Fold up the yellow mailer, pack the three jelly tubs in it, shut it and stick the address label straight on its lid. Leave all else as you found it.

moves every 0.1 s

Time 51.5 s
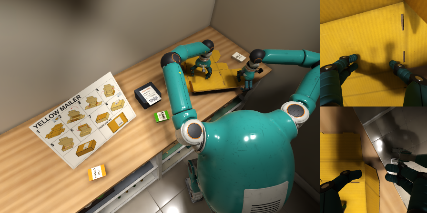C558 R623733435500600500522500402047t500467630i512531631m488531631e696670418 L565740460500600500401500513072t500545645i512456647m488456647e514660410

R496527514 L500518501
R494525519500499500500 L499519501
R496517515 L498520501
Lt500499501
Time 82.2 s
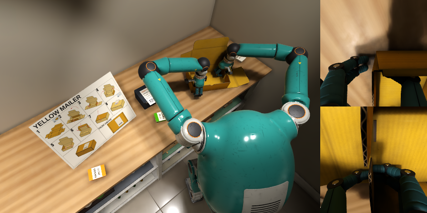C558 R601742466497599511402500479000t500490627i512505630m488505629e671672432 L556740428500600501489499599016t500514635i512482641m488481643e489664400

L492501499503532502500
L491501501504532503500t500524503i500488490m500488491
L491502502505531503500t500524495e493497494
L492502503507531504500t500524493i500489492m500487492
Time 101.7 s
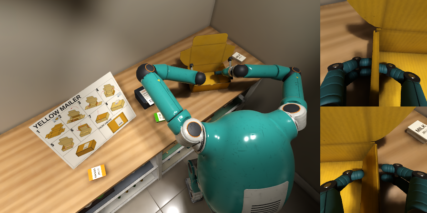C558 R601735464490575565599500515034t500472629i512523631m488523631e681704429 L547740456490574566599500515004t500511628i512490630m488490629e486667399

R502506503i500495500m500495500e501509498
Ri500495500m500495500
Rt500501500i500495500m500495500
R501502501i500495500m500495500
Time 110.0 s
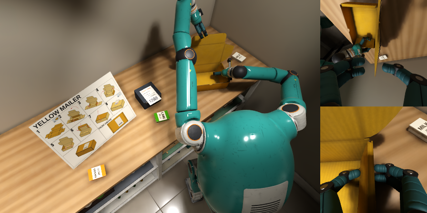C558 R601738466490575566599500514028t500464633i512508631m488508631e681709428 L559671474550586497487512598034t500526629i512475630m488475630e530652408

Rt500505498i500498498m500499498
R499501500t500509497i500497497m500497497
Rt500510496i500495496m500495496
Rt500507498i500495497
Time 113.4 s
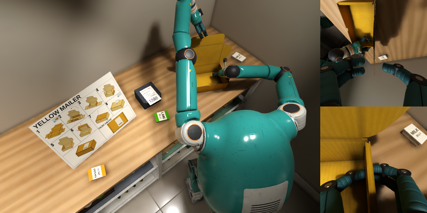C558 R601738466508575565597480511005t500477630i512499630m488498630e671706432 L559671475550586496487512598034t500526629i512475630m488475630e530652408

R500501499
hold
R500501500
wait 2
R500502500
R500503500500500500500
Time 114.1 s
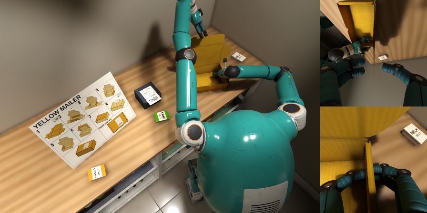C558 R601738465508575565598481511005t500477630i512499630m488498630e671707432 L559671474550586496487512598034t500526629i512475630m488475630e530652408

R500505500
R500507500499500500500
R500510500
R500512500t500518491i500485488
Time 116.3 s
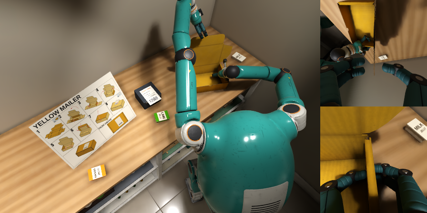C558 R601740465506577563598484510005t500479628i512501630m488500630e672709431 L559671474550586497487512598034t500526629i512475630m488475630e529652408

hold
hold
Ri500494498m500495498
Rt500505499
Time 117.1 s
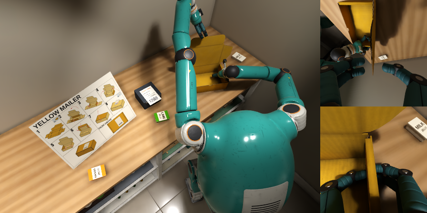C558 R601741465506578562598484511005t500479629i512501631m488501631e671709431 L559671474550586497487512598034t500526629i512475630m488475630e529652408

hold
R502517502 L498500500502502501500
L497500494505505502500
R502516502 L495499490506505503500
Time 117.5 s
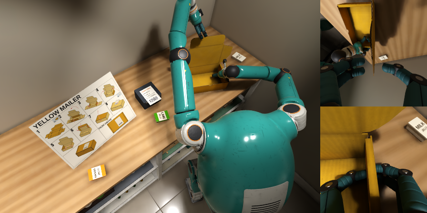C558 R601741465506578562598484511005t500479629i512501631m488501631e671709431 L558671473549587498490508599034t500526629i512475630m488475630e520649406

R502515502 L496499490506505503500e467495490
L497499491506505503500
R502514502 L497500491505505503500
L496500490505506503500
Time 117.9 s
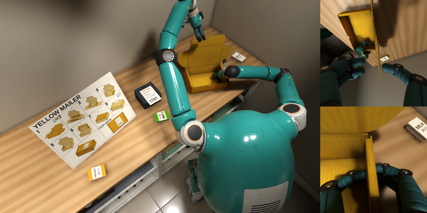C558 R601741465506578562598483511005t500479629i512501631m488501631e672709431 L556670468545589503497499600034t500526629i512475630m488475630e508647402

R502513502 L496500489507507503500
R502511502 L492498479512511506500
R502509502 L489497469518515509500
R502508502 L488503468521519512500
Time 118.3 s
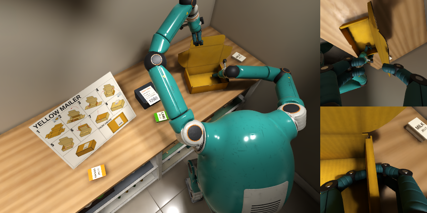C558 R601741465506578562598483511006t500479629i512501631m488500631e671709431 L553669459537592513514481597034t500526629i512475630m488475630e494644393

L489514473520521515500
L492528483519522517500
L495539492518522519500e482506488
L495546498517522520500e487506492
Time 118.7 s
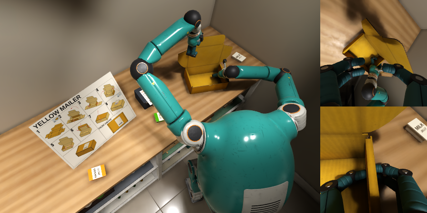C558 R601741465506578563598483511006t500479629i512501631m488500631e671708431 L548679451521593531550462578034t500526629i512475630m488475630e483646385

L496547499517522521500
L496548499516521522500
L495548500514520523500
L495547500512519525500
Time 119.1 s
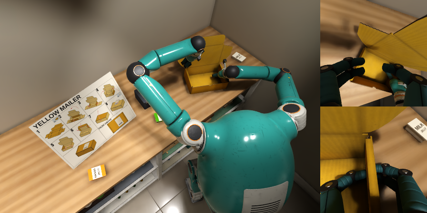C558 R601741465506578563598483511006t500478629i512501631m488500631e671708431 L546699451504587549582469548034t500526629i512475630m488475630e479650384

L496547500511519526500
L496546501510517525500e509509515
L496546502509515522500e510510516
L497543503506510515500
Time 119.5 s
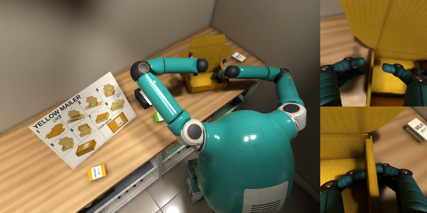C558 R601741465506578563598483511006t500478629i512501631m488500631e671708431 L544719451488577562598498521034t500526629i512475630m488475630e483654390

L498540505503505507500
L498538507501502503500
L499537507
L500526505
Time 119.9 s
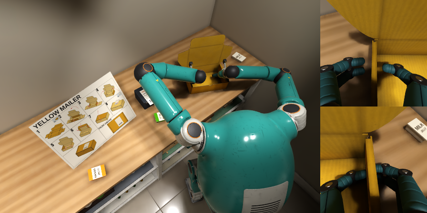C558 R601741465506578563598483511006t500478629i512501631m488500631e671708431 L543734453486575565599504516034t500526629i512475630m488475630e485663396

L500511503
hold
hold
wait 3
L501499500
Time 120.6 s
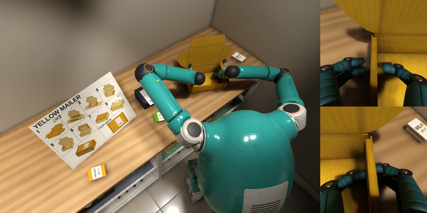C558 R601741465506578563598483511006t500478629i512501631m488500631e671708431 L543738453486575565599504516034t500526629i512475630m488475630e485665397

hold
hold
hold
L501501501500500501500t500495500i500505500m500505500
L501502501500500503500e508496504
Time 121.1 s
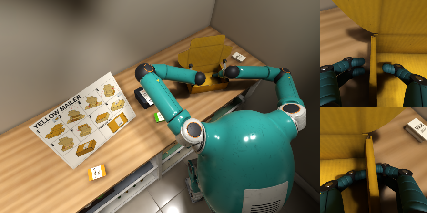C558 R601741465506578563598483511006t500478629i512501631m488500631e671708431 L543738453486574565599505516033t500525629i512475630m488475630e485665398

L501502501499500504500i500505500
L501501501499500503500t500497500i500505500m500505500
L500502501i500505500m500504500
Lt500498500i500505500m500504500
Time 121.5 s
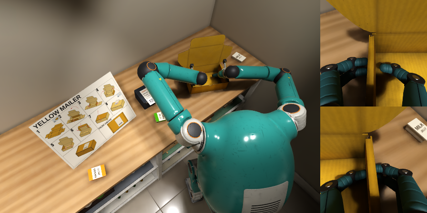C558 R601741465506578563598483511006t500478629i512501631m488500631e671709431 L544738453483574565598509516023t500521629i512481630m488481630e488663399

L500502501t500497500i500505500m500504500
L500502501t500497500i500505500m500504500
L500502501t500496500i500505500m500504500
L500502501t500496500i500500501m500504500
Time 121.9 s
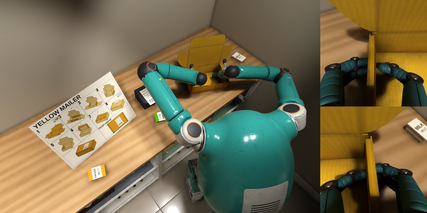C558 R601741465506578563598483511006t500479629i512501631m488500631e671709431 L543739453483574565598509516014t500517630i512487631m488486630e488664399

L501502501t500496500i500499500m500504500
L501503501t500496500m500504501
L501506501t500496500m500500501
L500508501t500496500m500499500
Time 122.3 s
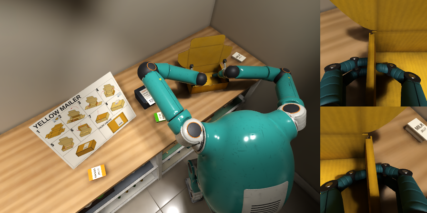C558 R601741465506578563598483511006t500478629i512501631m488500631e671709431 L544740453483574565598509516009t500513630i512485631m488488631e488665399

L500510501t500496500
L500513500t500500499i500502499m500504498
L499516500t500499498i500504498m500506498
L498518501t500497496i500505497m500507497
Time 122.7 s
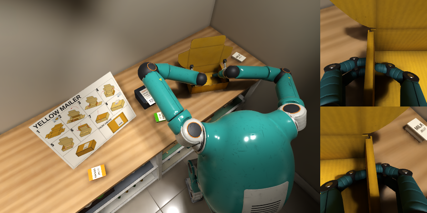C558 R601741465506578563598483511006t500478629i512501631m488500631e671709431 L544741453483575563598508516007t500511629i512485631m488487631e488665400

L498517501i500505498
L499516501t500498498
hold
hold
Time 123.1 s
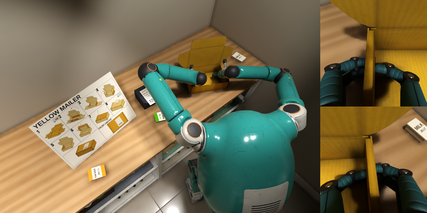C558 R601741465507578563598483511006t500479629i512501631m488500631e671709431 L544741453483577562598508516006t500510628i512486630m488488631e488666400

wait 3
L498511501t500499500i500502499m500503499
R500508502 L498507501t500500501i500501500m500501500
R501507502 L499504502t500502500i500498500m500498500
L499497501t500503500i500497500m500497500
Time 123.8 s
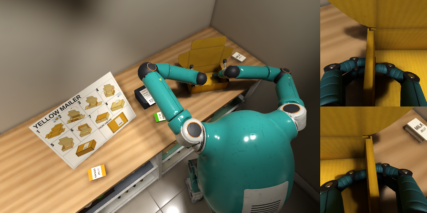C558 R601741465506578563598483511006t500478629i512501631m488500631e671709431 L544741453483576562598509516008t500511628i512485631m488486631e488665400

L499478498t500504500i500496500m500496500e500486494
R501507501 L500457496503501501500t500510501i500492500m500492499
L502447494500506501500t500514501i500491500m500490499
L503447495497512501500t500511502i500494500
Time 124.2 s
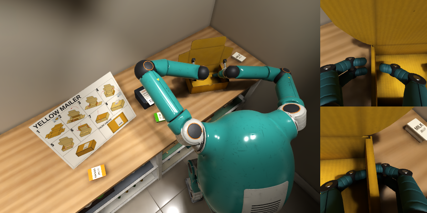C558 R601741465507577563598483511006t500478629i512501631m488500631e671708431 L544723451486576564599510510028t500522629i512477630m488478630e486657394

L504447498495520501500t500506501i500497500m500495500e481476469
L505447500493527501500t500502500e480480467
L505447501491531501500
L505447502491532501500
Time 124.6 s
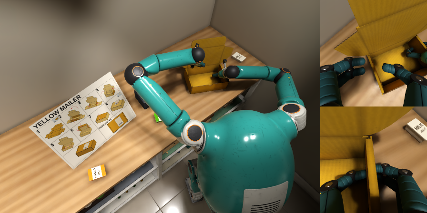C558 R601741465507577563598483511006t500479629i512501631m488500631e671709431 L547700450509582556595510470034t500526629i512475631m488475630e478648381

L506447502491532501500
L506447502491532501500
L507448503491533501500e512492508
L507451505491533501500e520492516
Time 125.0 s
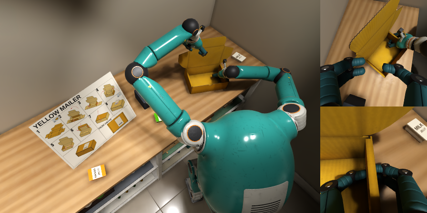C558 R601741465507577563598483511006t500478629i512501631m488500631e671708431 L550677451530589535570504429034t500526629i512475631m488475630e479646380

L509464515494533499500e526497525
L510480527496532497500
L509494535498528495500
L508502538499524494500
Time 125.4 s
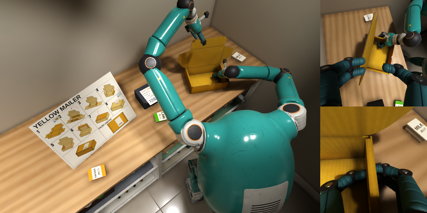C558 R601741465507578563598483511006t500478629i512501631m488500631e671708431 L554669461545588512533496406034t500526629i512475631m488475630e491647393

L507506535500520495500
L505505521500512497500
hold
L498500501501500500500
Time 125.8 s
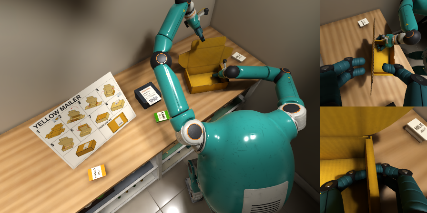C558 R601741465507577563598483511006t500479629i512501631m488500631e671708431 L556671468550586505518495402034t500526629i512475631m488475630e503651402

hold
Rt500507497i500493496m500494496 L501503502t500494500i500505500m500505500
R501506501t500511494i500490493m500491493 L507511504
Rt500514492i500488491m500489492 L511519505499500500500i500505500
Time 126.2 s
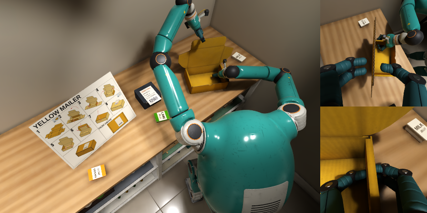C558 R601741465507578563598483511005t500479629i512501631m488500631e671708431 L557672468550586505518495402027t500522629i512478631m488478630e502651402

R501505501 L510518504499501500500t500497500i500505500m500505500
R501504501i500488492 L507513503i500505500m500505500
L505508501t500498500i500505500m500505500
Rt500514492 L503505501t500497500i500505500m500505500
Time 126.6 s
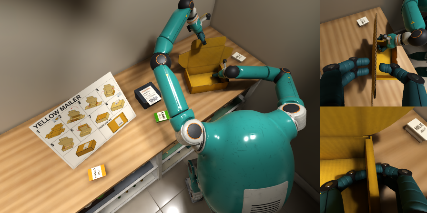C558 R601741465507578563598483511005t500479629i512501631m488500631e671708431 L560679469550586504517495402018t500519630i512484631m488484630e502654403

L502503501t500496500i500505500m500505500
L502503501t500496500i500505500m500505500
L502503501t500496500i500505500m500505500
L502504501t500496500i500505500m500505500
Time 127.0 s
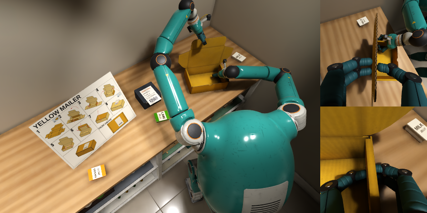C558 R601741465507577563598483511005t500479629i512501631m488500631e671708431 L561680470550586504517495402007t500515630i512490631m488490630e502655404

L502504500t500496500i500505500m500505500
L501503500501500500500t500496500i500505500m500505500
L501503500505500500500t500495500m500504500
L501503499509500501500t500500499i500500499m500500499
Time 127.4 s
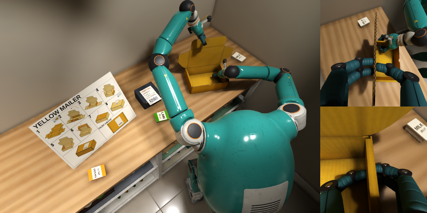C558 R601741465507578563598483511005t500479629i512501631m488500631e671708431 L562681469550586509517500402000t500511630i512494631m488494631e500655403

L501504496515500503500t500495496i500504497m500503497e475494483
L501505495521499504500t500491492i500509494m500507495
L501505495523499504500t500488492i500511494m500509495
L500506496523500504500i500511494
